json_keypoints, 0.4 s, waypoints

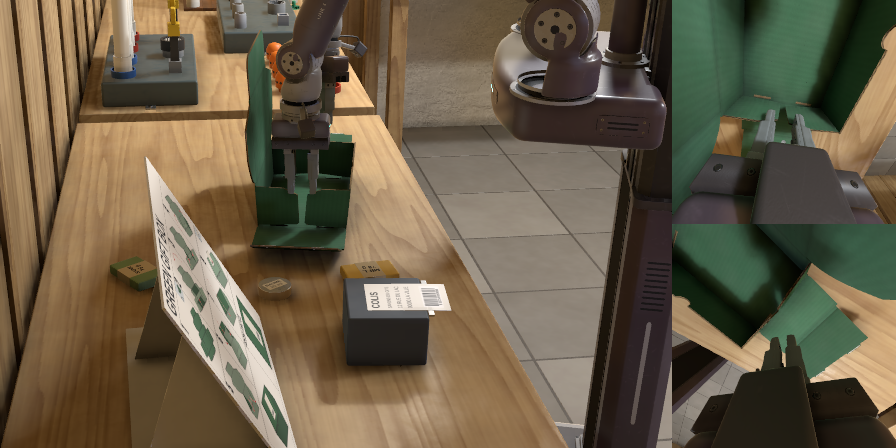R 472 -164 908, -3 19 -98, 83 -54 -13, 10. L 459 114 882, -3 1 -100, -99 -10 3, 26. Base. Camera 159 1744 1568, 13 -90 -42, -99 -15 2
{"right": {"points": [475.7, -187.4, 1025.4, 459.4, -156.2, 909.7, 484.4, -172.4, 905.7]}, "left": {"points": [462.1, 113.5, 1001.6, 435.9, 111.8, 882.2, 482.0, 116.7, 881.1]}, "base": [0.0, 0.0, 0.000]}

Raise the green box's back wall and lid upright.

{"right": {"points": [486.0, -292.4, 996.3, 479.2, -258.7, 880.9, 485.5, -277.3, 876.8]}, "left": {"points": [461.0, 114.2, 989.7, 432.5, 111.9, 870.7, 480.7, 117.0, 868.9]}, "base": [0.0, -0.1, 0.000]}
